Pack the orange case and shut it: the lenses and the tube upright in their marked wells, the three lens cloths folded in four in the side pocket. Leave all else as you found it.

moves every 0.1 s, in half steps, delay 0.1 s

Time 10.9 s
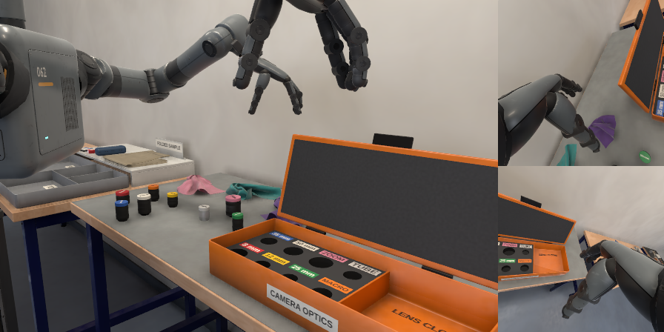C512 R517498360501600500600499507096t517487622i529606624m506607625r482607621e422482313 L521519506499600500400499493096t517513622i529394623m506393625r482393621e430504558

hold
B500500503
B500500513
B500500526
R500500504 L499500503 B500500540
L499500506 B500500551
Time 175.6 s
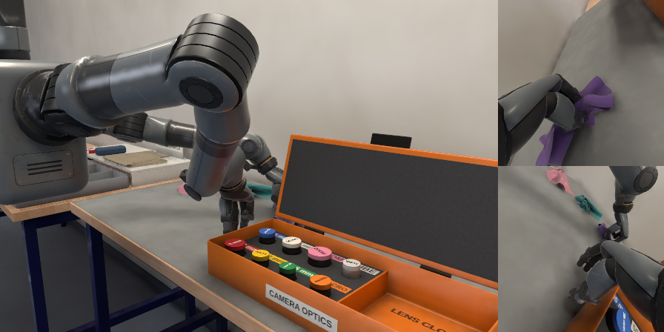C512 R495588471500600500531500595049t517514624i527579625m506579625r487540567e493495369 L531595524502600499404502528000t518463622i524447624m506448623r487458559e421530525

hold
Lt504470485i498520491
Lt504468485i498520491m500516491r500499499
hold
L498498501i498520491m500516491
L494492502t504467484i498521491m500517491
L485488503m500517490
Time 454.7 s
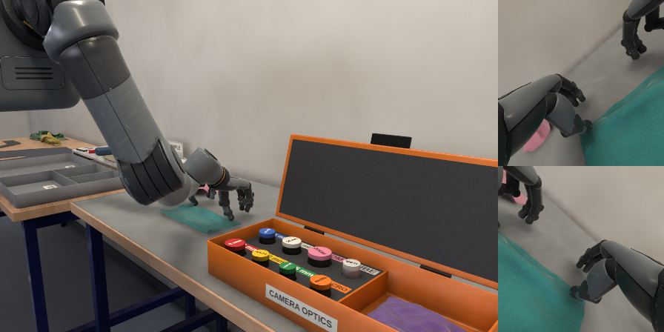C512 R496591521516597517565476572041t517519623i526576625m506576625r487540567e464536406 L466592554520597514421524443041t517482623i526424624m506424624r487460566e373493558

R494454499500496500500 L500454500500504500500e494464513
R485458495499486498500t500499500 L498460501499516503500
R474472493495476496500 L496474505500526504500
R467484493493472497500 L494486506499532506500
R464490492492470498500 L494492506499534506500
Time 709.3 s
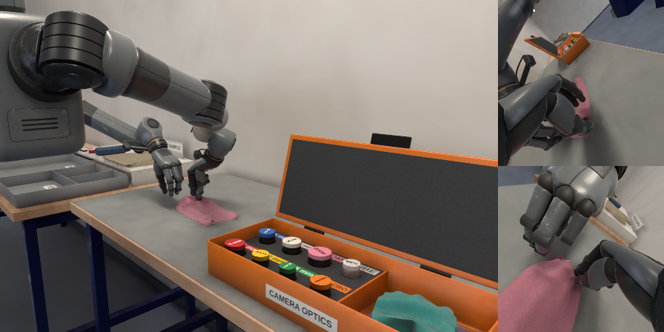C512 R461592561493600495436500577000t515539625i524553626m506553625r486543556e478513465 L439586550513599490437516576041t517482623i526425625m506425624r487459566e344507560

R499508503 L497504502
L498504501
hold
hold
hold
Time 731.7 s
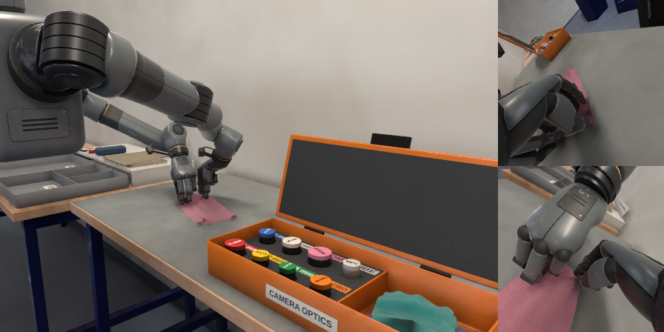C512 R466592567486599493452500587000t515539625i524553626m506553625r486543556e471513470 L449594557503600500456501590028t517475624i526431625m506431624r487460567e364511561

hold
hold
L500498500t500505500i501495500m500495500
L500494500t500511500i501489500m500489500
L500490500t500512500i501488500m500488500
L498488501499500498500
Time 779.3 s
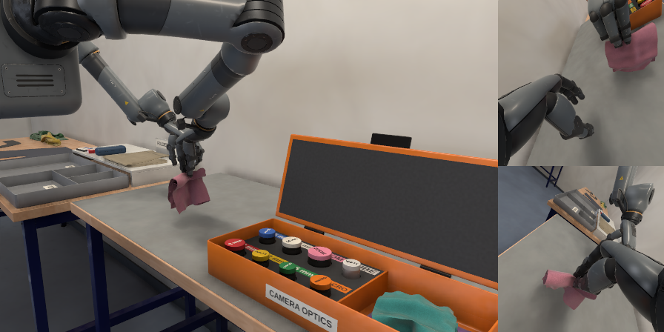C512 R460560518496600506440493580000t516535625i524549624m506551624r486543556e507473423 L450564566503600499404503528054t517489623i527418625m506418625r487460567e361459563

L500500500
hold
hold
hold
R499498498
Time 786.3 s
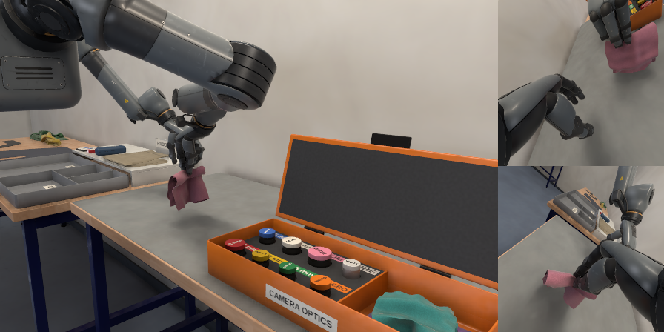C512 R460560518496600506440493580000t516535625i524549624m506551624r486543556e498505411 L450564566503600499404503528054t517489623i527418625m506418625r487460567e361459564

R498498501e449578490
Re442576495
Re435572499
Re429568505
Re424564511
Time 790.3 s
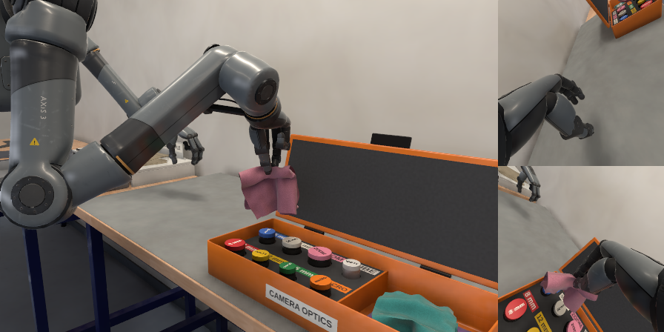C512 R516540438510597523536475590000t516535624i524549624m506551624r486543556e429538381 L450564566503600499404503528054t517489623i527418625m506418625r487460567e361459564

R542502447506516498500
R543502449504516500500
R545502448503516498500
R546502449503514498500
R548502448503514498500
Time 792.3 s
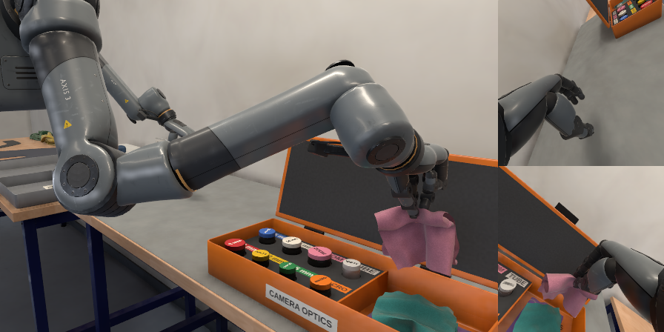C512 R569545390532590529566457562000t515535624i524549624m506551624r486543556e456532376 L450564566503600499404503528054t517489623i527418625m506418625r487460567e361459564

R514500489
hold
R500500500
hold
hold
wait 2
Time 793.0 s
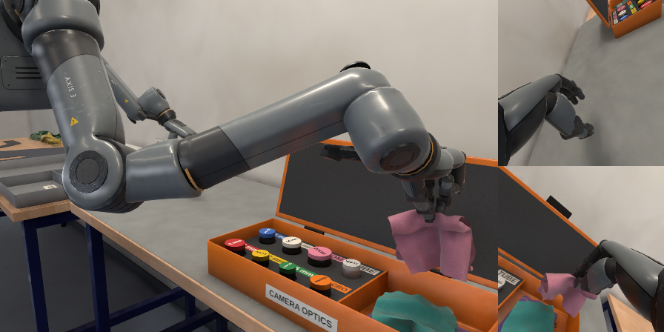C512 R571546388532590529567456560000t515535624i524549624m506551624r486543556e457531376 L450564566503600499404503528054t517489623i527418625m506418625r487460567e361459564

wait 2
R501504502
R502508503501500497500
R504512507
R505516508503500498500
R506522510503500498500
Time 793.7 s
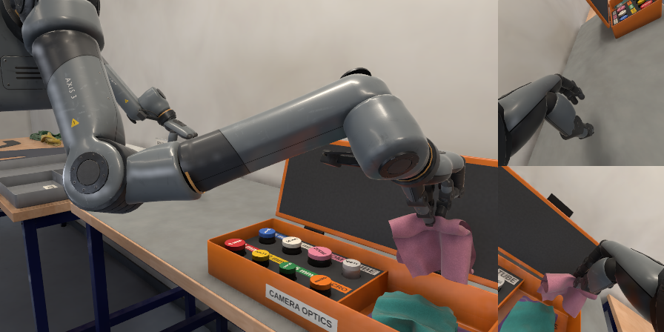C512 R572548389534589530566455560000t515535624i524549624m506551624r486543556e457532377 L450564566503600499404503528054t517489623i527418625m506418625r487460567e361459564

R509528511502500496500
R510528512502500496500
R509528513502500496500
R508530512502500496500
R505530508503500498500
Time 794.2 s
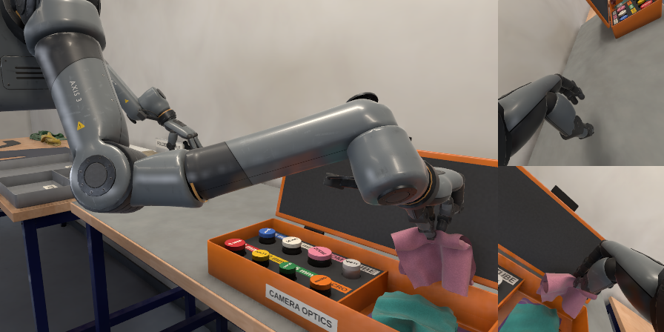C512 R575556392537587532565451559000t515535624i524549624m506551624r486543556e458533380 L450564566503600499404503528054t517489623i527418625m506418625r487460567e361459564

R503530505
R501532502
R497532499
R496530498
R493528493
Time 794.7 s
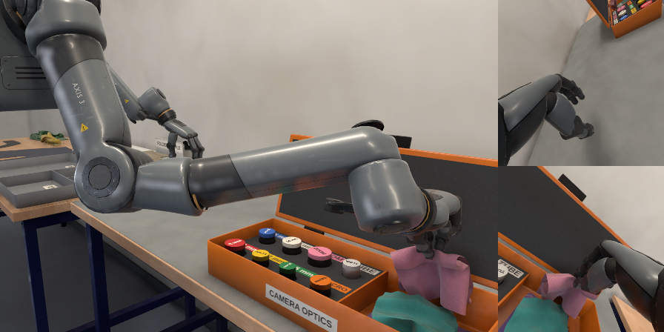C512 R575564393537587533564450558000t515535624i524549624m506551624r486543556e458533382 L450564566503600499404503528054t517489623i527418625m506418625r487460567e361459564

R489526490498500501500
R485528488497500502500
R485528488498500504500e493506504
R487526487498500504500
R487524487496500505500
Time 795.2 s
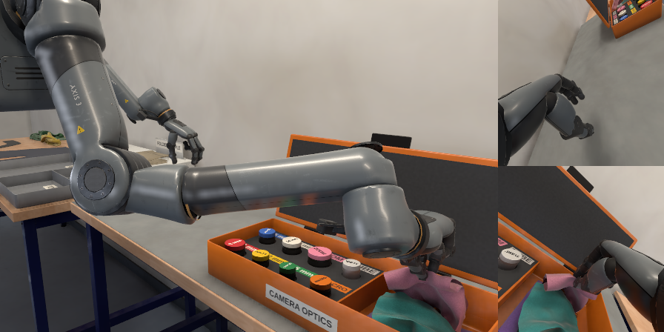C512 R572572390535588532565453559000t515535624i524549624m506551624r486543556e456535382 L450564566503600499404503528054t517489623i527418625m506418625r487460567e361459564

R487526487494500506500
R485526488494500506500
R485524488493500507500
R485524488493500507500
R489520490493500507500
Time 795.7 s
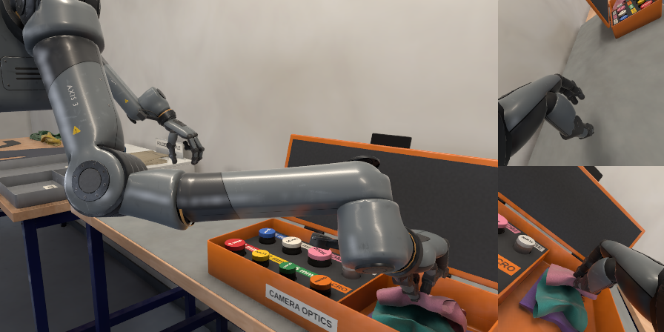C512 R568578386530591527568459561000t515535624i524549624m506551624r486543556e455535381 L450564566503600499404503528054t517489623i527418625m506418625r487460567e361459564

R492516491493500507500
R493512493494500506500
R494510494498500504500
hold
hold
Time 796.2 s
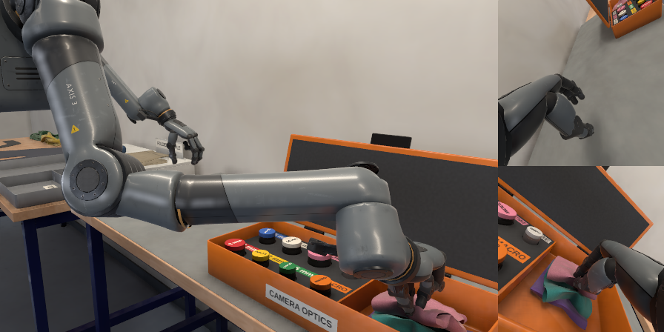C512 R566582384526594523570465563000t515535624i524549624m506551624r486543556e455534380 L450564566503600499404503528054t517489623i527418625m506418625r487460567e361459564

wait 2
R497498499
R496498498
R494496494
R493494493498500501500
R490494492
R489496490498500504500
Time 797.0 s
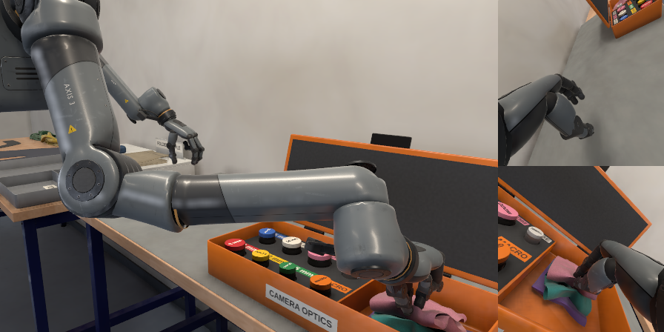C512 R565581383525594523570466563000t515535624i524549624m506551624r486543556e453534379 L450564566503600499404503528054t517489623i527418625m506418625r487460567e361459564

R488502489494500506500
R492504491491500508500
R496508498492500510500
R501510502494500509500
R502510503494500506500
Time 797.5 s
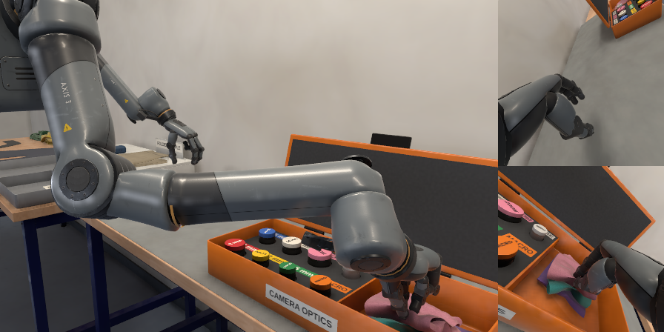C512 R562582381519597517572474565000t515535624i524549624m506551624r486543556e453534377 L450564566503600499404503528054t517489623i527418625m506418625r487460567e361459564

R501506502
R501502502498500501500
R500500500
hold
hold
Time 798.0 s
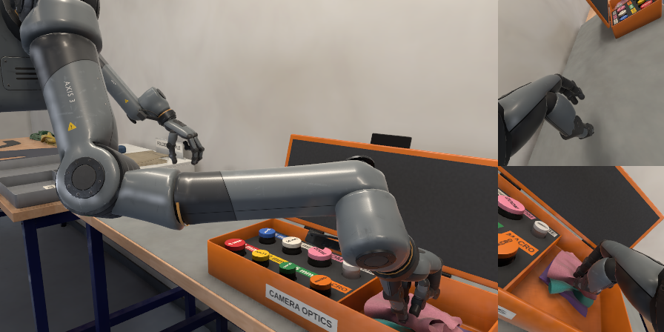C512 R563583382517597515572477565000t515535624i524549624m506551624r486543556e454534378 L450564566503600499404503528054t517489623i527418625m506418625r487460567e361459564

Rt503520493i499493497m500495497r500499501
R499500498498500501500t502507497i501507501m500505499r500498504
Rt501494499i501515502m500516501r500499507
R499500498499500503500t501489499i502519501m500518501r500498509
R499498498499500503500t501486500i502517499m500515501
R499498498497500502500i501512499m500507500r500499504
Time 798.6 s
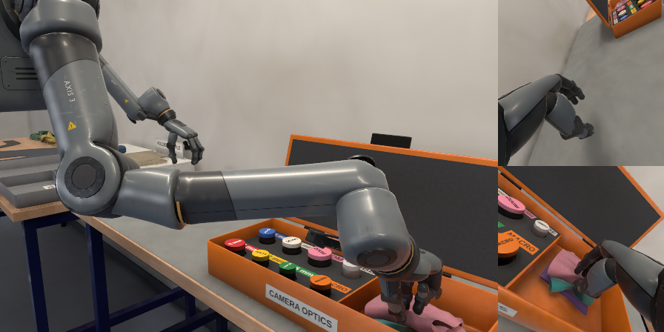C512 R562583381515598514573479565024t517527623i525566625m506568625r487540565e454533377 L450564566503600499404503528054t517489623i527418625m506418625r487460567e361459564

Rt500497500i500505499m500502500
R497500499498500501500
hold
R497498499499500503500
hold
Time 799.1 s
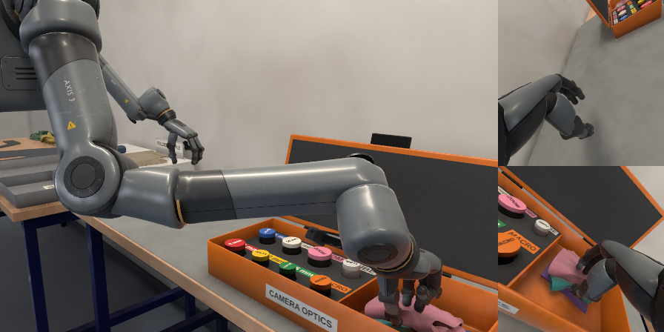C512 R562583381514598512573481566030t517524623i526570624m506570625r487540567e454533377 L450564566503600499404503528054t517489623i527418625m506418625r487460567e361459564

R499500498498500501500
hold
hold
hold
R500494500
R500488500
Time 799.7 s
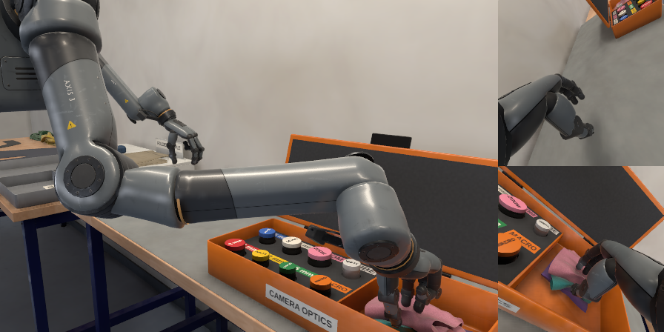C512 R561583381513598512573482566030t517524623i526570624m506570625r487540567e454533377 L450564566503600499404503528054t517489623i527418625m506418625r487460567e361459564

R500482500
R500478500
R500472500
R501468502
R501464502
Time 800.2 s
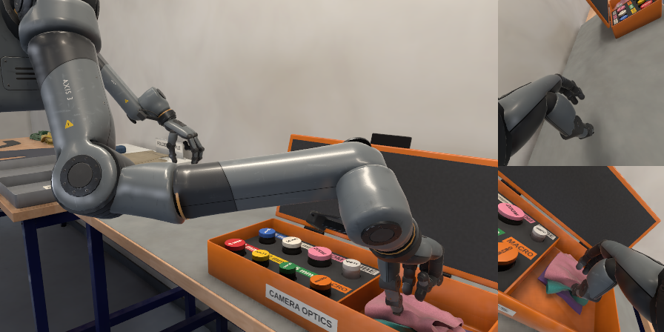C512 R562576381513598512573482566030t517524623i526570624m506570625r487540567e453533375 L450564566503600499404503528054t517489623i527418625m506418625r487460567e361459564

R504464502502500499500
R504466502
R505466504503500498500
R505470504
R504474502
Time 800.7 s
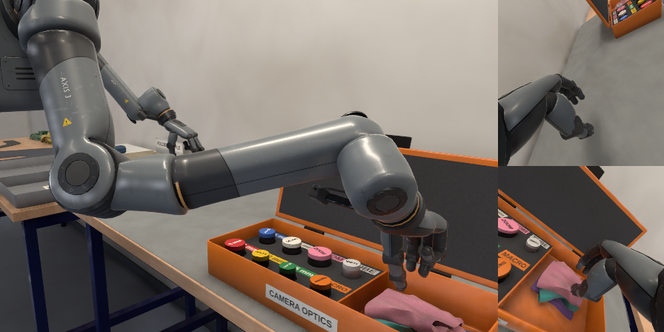C512 R563567382515598513573480566030t517524623i526570624m506570625r487540567e454532374 L450564566503600499404503528054t517489623i527418625m506418625r487460567e361459564

R503480501501500497500
R501488502
hold
R500498500
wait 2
R500490504t500499500i500501500m500501500
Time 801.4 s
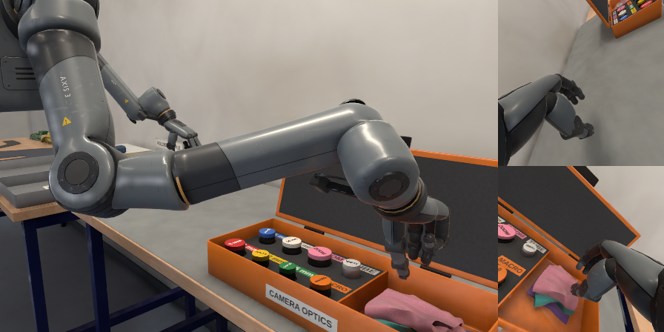C512 R563564382516598514573479565030t517524623i526570624m506570625r487540567e454532374 L450564566503600499404503528054t517489623i527418625m506418625r487460567e361459564

R499478510499500503500
R497466514498500504500
R497458518498500504500
R497446521496500505500e510496501
R497434525496500505500
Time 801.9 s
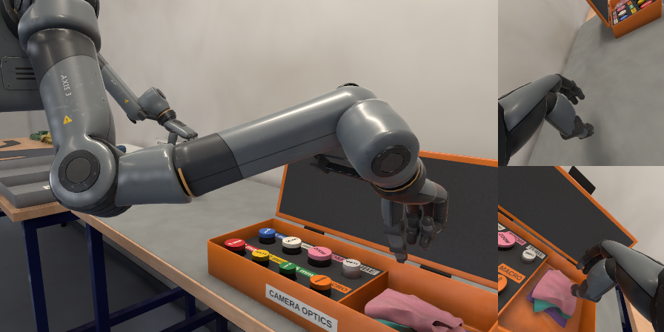C512 R563556385513598512573482566032t517523623i526571625m506571625r487540567e455531373 L450564566503600499404503528054t517489623i527418625m506418625r487460567e361459564

R498430527496500505500
R499432529494500506500
R500432533494500506500
R500436538494498506500
R502438544494498506500
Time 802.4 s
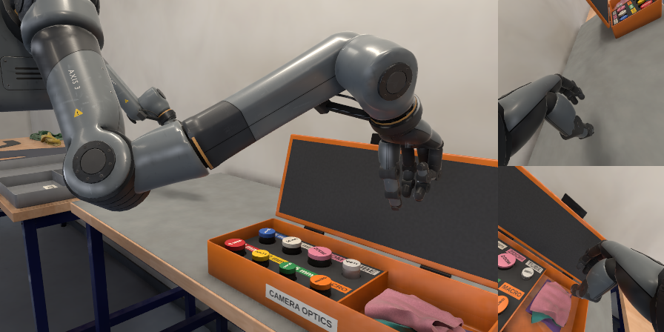C512 R562538393508599507574489566032t517523623i526571625m506571625r487540567e462527372 L450564566503600499404503528054t517489623i527418625m506418625r487460567e361459564

R504442547494500506500
R506444551494500509500
R507448552494500509500
R508448554493500507500
R507450555494500506500
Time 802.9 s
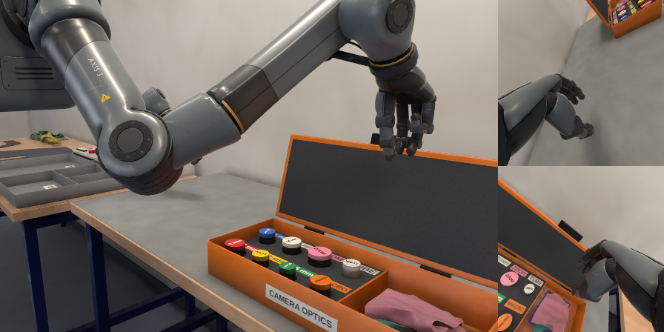C512 R563523406501600501574498567032t517523623i526571625m506571625r487540567e473521374 L450564566503600499404503528054t517489623i527418625m506418625r487460567e361459564

R508452557495500508500
R512458559494500509500
R517470563493500507500
R522484567493500507500
R527500568493500507500
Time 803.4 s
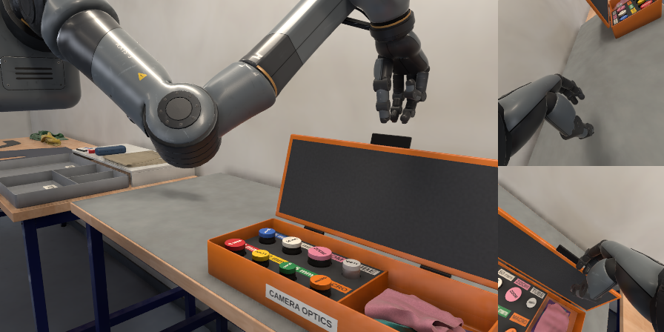C512 R566513422494600494574508567032t517523623i526571625m506571625r487540567e486512381 L450564566503600499404503528054t517489623i527418625m506418625r487460567e361459564

R529512567493500507500
R525514558494500506500
R520512546496500505500
R514510534
R511508524498500501500
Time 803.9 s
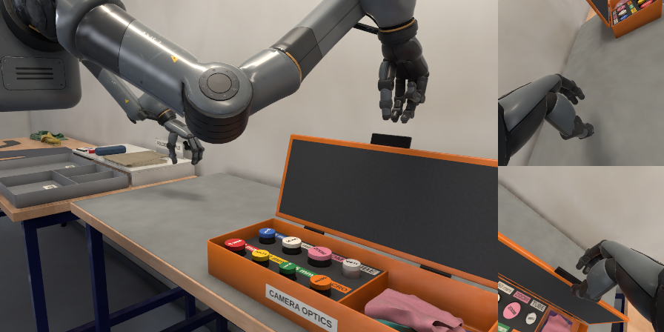C512 R573515437488599489573517566032t517523623i526571625m506571625r487540567e494507390 L450564566503600499404503528054t517489623i527418625m506418625r487460567e361459564

R505504511
R502500503
hold
hold
R499504498t500502500i500498500m500497500
R496508498i500499500m500499500
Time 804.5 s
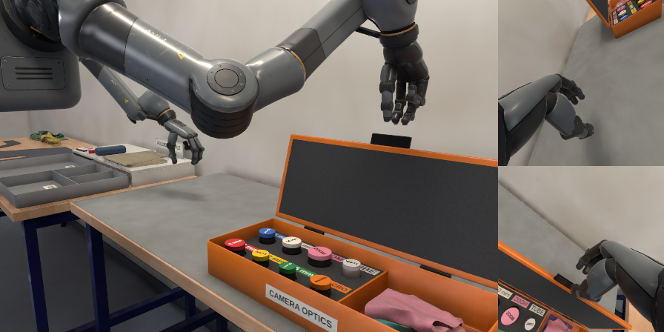C512 R574517439487598488573517566031t517523623i526571624m506571625r487540567e494507392 L450564566503600499404503528054t517489623i527418625m506418625r487460567e361459564

R496514498t501508499i500497500m500496499r500500498
R495518496t500501500i500500501m500499500r500499500
R494524494t500505499i500497499m500496499r500500499
R494528494t499498501i500499500m500500501r500500501
R494526494
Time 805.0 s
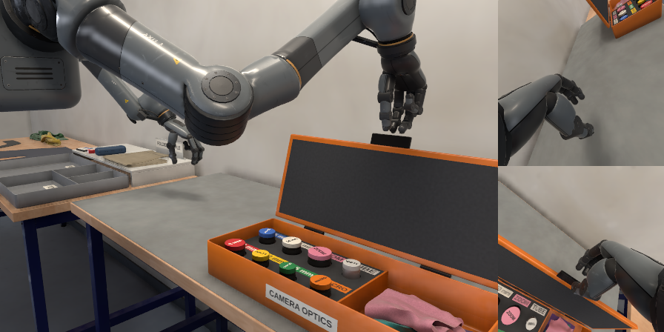C512 R573521438487598488573517566023t517528623i525568624m506567624r487540566e492509390 L450564566503600499404503528054t517489623i527418625m506418625r487460567e361459564

R495520496
R495516496t500499500m500501500
R496510498
R499506498
hold
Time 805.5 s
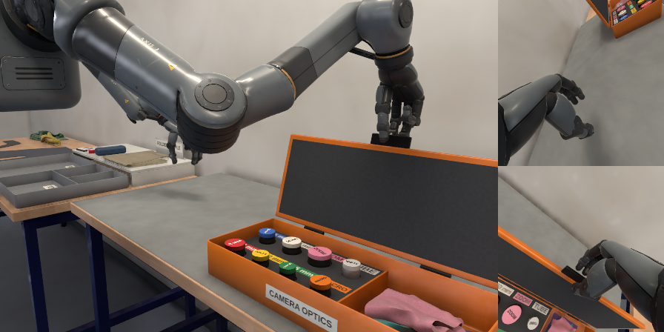C512 R572526437487598488573517566026t516526624i525568625m506568625r487540567e490512389 L450564566503600499404503528054t517489623i527418625m506418625r487460567e361459564

R500500500
hold
Rt500503500i500497500m500497500
Rt500505500i500495500m500494500
Ri499495500
Rt500504500i499495500m500494500
Rt500504500i499495500m500494500
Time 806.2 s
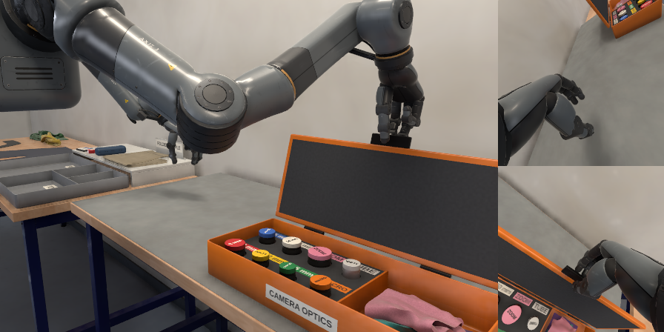C512 R572526437487598488573517566016t517530624i525563625m506562625r487540567e490512389 L450564566503600499404503528054t517489623i527418625m506418625r487460567e361459564

Rt500504500i499494500m500494500
Rt500504500i499494500m500494500
Rt500504500i499494500m500494500
Rt500504500i499494499m500499499
Rt500501499i500498499m500498498
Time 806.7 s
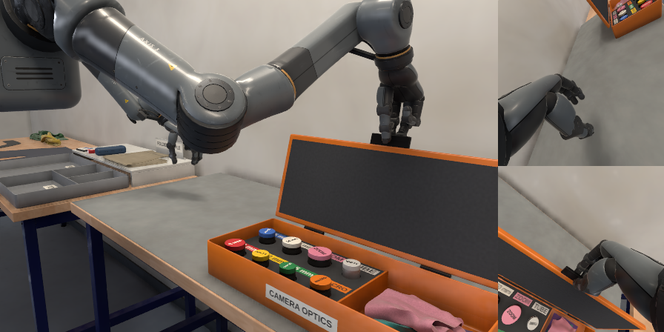C512 R572526438487598488573517566004t516535624i524555625m506556625r487540567e490512389 L450564566503600499404503528054t517489623i527418625m506418625r487460567e361459564

Rt501506498i500498499m500496498r500500499
Rt501507498i500497499r500500497
hold
Rr500500497
Rr500500497
Rr500500497
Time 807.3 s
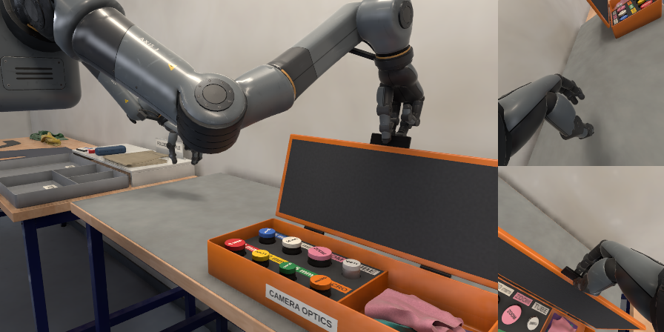C512 R572526437487598488573517566003t517535624i524555625m506555625r487540563e490512389 L450564566503600499404503528054t517489623i527418625m506418625r487460567e361459564

hold
Rr500500497
hold
hold
Rr500501499
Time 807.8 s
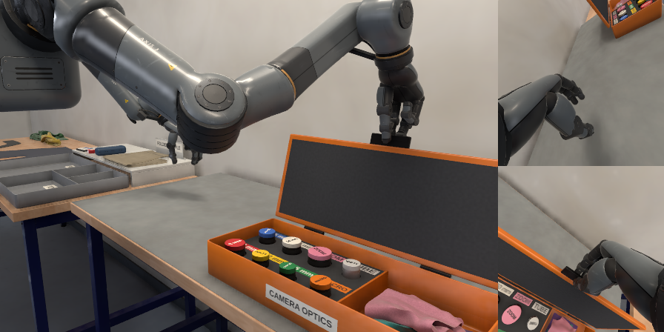C512 R572526437487598488573517566003t517535624i524555625m506555625r487541558e490512389 L450564566503600499404503528054t517489623i527418625m506418625r487460567e361459564

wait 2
R499500498
R496498498502500499500
R494498494
R493498493503500498500
R492496491503500498500
R489496490502500496500
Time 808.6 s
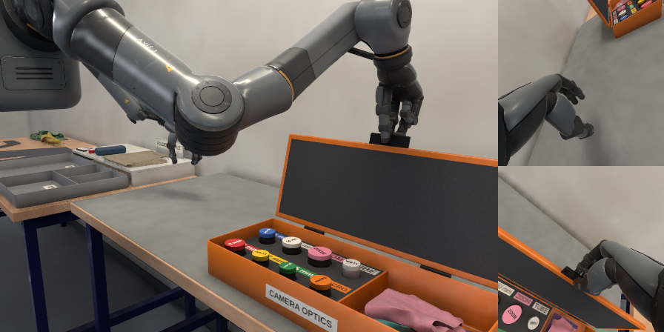C512 R571525436489599490574515566003t517535624i524555625m506555625r487541558e488513387 L450564566503600499404503528054t517489623i527418625m506418625r487460567e361459564

R489498490504500495500
R490498492
R490498492503500498500
R493498493503500498500
R495500496
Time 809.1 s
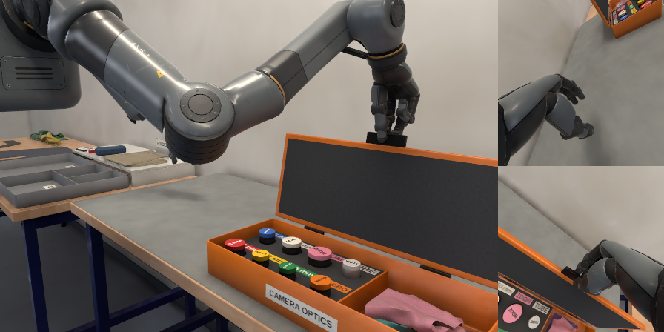C512 R569525435492599492574511566003t517535624i524555625m506555625r487541558e486515385 L450564566503600499404503528054t517489623i527418625m506418625r487460567e361459564

R496500498
R498500497500500500500
R499500498
hold
hold
R495500496502500496500
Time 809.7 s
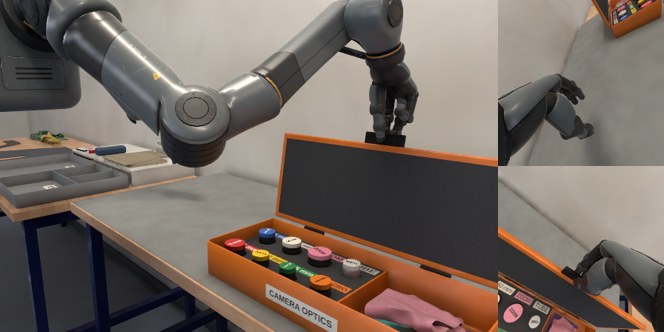C512 R568525434493599493574510567003t517535624i524555625m506555625r487541558e485516384 L450564566503600499404503528054t517489623i527418625m506418625r487460567e361459564

R489498490504500495500
R483498485506500494500
R478498481507500493500
R472498475510500489500
R467498471511500488500
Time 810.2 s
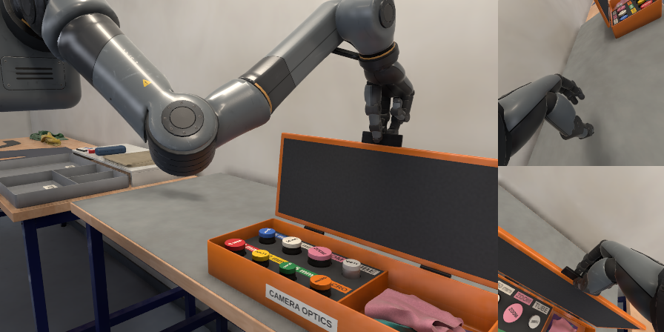C512 R564524431498600498574502567003t517535624i524555625m506555625r487541558e478520379 L450564566503600499404503528054t517489623i527418625m506418625r487460567e361459564

R466500469513500487500
R466502469513500487500
R466504469511500488500e441532490
R466506469511500488500
R466508469511500488500
